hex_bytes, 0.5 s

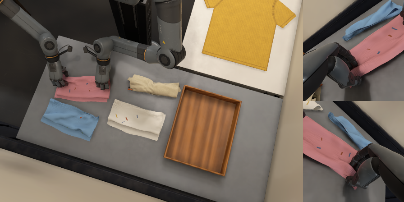R -459 1147 354, 6 100 -7, -7 -7 -99, 28, tips 17 23 124, 25 68 124, 6 68 125, -14 67 121. L -263 1147 341, -7 100 -7, 7 7 100, 29, tips 17 -21 124, 25 -66 125, 6 -67 125, -14 -67 121. Base. Camera 1165, 0 98 20, 100 0 0

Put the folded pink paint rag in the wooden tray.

800800800800800800DD280084F8027F97B28018007A680280979E801800800800800800800E598007A48037F5875803800864803817877801800800800
